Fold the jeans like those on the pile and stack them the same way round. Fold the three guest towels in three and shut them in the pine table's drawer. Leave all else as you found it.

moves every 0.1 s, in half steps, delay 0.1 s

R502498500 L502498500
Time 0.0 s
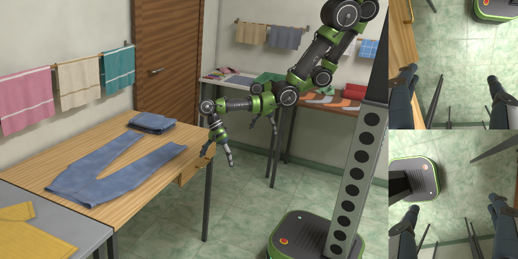C524 R603696700500600500418500557126t500425646i512574647m488574647e671616704 L529685590500600500582500443126t500575645i512426647m488426647e600612607

R501498504500498502500 L502498502500502500500
R498498512499496506500 L503498505502504502500
R494498525498494510500 L505496509504510503500
R490496539499490516500 L506496513506514503500
R487494557499484520500 L505494519505522505500
R487490571500480526500 L504494523507528505500
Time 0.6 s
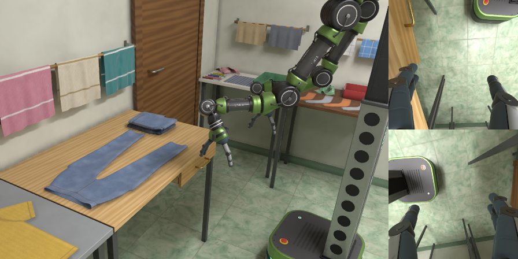C524 R602696704496600499416497555126t500425646i512574647m488574647e672616705 L529685591499600502580502440126t500575645i512426647m488426647e601613607

R487486585502474529500 L508494528509534506500
R491484596503470531500 L509492530509538506500
R496480603507466532500 L511490530509540507500
R505478606509464530500 L513488530509542507500
R513474607512462528500 L516486529507544507500
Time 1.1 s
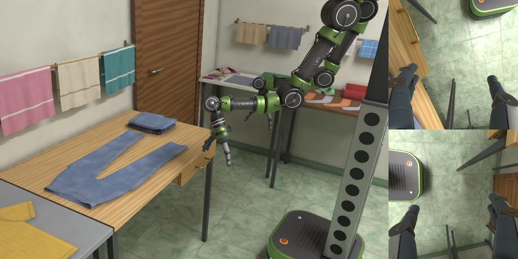C524 R598693720477597498410480539126t500425646i512574647m488574647e678618708 L530684597497600508564508423126t500575645i512426647m488426647e607615609

R521470609512462524500 L518484529507544505500
R532470606515460521500 L520484527505546505500
R542468606516460517500 L522482526503546505500
R554468604518458513500 L525480524503548505500
R563466601519458509500 L525478524501548504500
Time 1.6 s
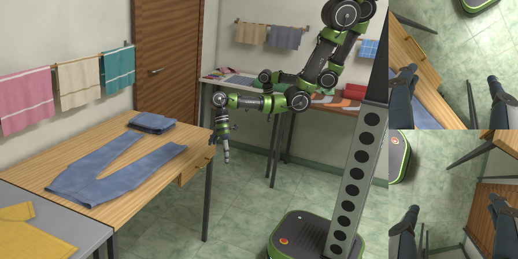C524 R602688741462592497408462512126t500425646i512574647m488574647e686620710 L533682602496599514537514408126t500575645i512426647m488426647e615618611

R574466597519458505500 L527476522501548504500
R582464594520458499500 L527476519499546504500
R593466588519458495500 L528474517497546504500
R600464585520458491500 L528472515495546503500
R607466578518460487500 L529472511495546503500
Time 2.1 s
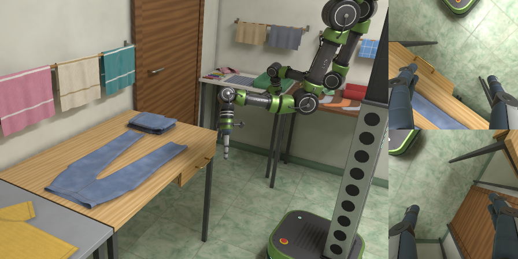C524 R616681761459591496411459480126t500425646i512574647m488574647e693621710 L538677607498599515505515401126t500575645i512426647m488426647e624621611

R612464572519462483500 L529470509493544503500
R618466563516464478500 L529470507493544503500
R620464558514466476500 L528470504491542503500
R622464550512468474500 L528470504491540503500
R623462544511470471500 L526470502489538502500
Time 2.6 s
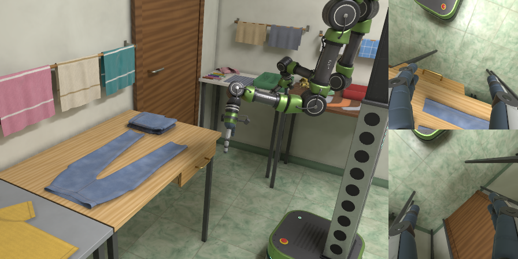C524 R638674775471596497416473453126t500425646i512574647m488574647e700622707 L543672609500599511474510404126t500575645i512426647m488426647e633622611

R622462537509474471500 L526470502489536502500
R617464531507476471500 L524472500489534502500
R605466525506480473500 L521474497491530503500
R591470516504484476500 L517476497491526503500
R571476511503488480500 L513480496494518501500
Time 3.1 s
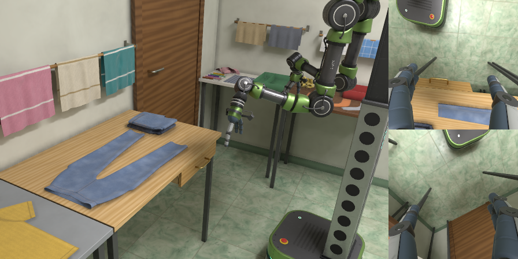C524 R662667783489599499423491437126t500425646i512574647m488574647e704622703 L548666609501600503451503413126t500575645i512426647m488426647e641623611

R554482506501492484500 L511486498496514501500
R536488504
hold
hold
L502498498
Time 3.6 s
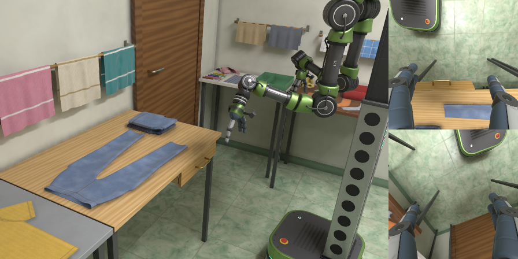C524 R672664785499600499426499433126t500425646i512574647m488574647e705623702 L550663609500600500443500418126t500575645i512426647m488426647e644623610

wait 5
L502498498
R502498498
hold
hold
hold
B501501500
B503505501
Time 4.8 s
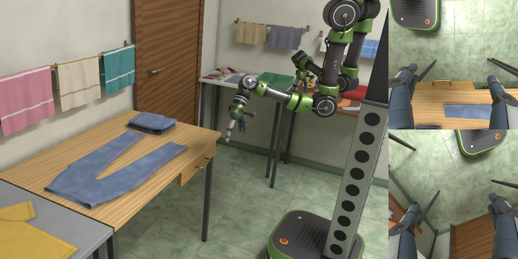C524 R673663785500600499426500433126t500425646i512574647m488574647e705623702 L550663608500600500443500418126t500575645i512426647m488426647e644623610

L502500498 B505511501
B508517502
B510523502
B513528503
B515533503
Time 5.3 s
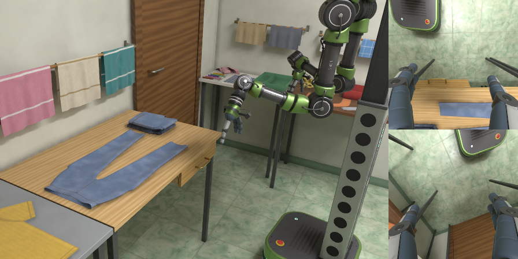C524 R664664780500600499426499432126t500425646i512574647m488574647e698623698 L543663603500600500444500417126t500575645i512426647m488426647e638623606

B517537504
B519542504
B521546505
B523550505
B525553506
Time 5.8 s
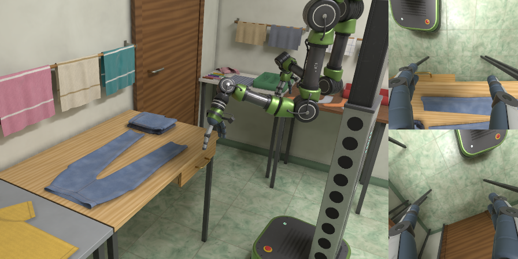C524 R641664767500600499428499431126t500425646i512574647m488574647e678623686 L522663588500600500445500416126t500575645i512426647m488426647e618623593

B527556506
B527559506
B528562506
B529564507
B530565507
